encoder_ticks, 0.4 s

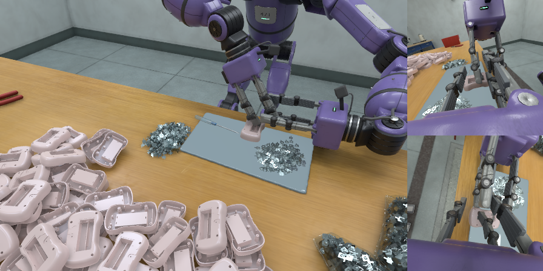R joints 135 51 -100 96 -72 36 -23, 649 135 799, 12 56 -82, 99 -7 10, 43. L joints 79 64 -41 63 -22 81 -98, 682 152 821, -7 -99 -8, -100 7 -1, 44. Torso joints 238. Camera 1264 194 1193, -73 -28 -63, -37 93 2
3579,2632,910,3135,1231,2460,1791,43,2951,2776,1583,2761,1801,2966,936,44,238

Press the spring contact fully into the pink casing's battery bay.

3571,2633,926,3126,1261,2482,1777,42,2951,2776,1583,2761,1801,2966,936,44,238
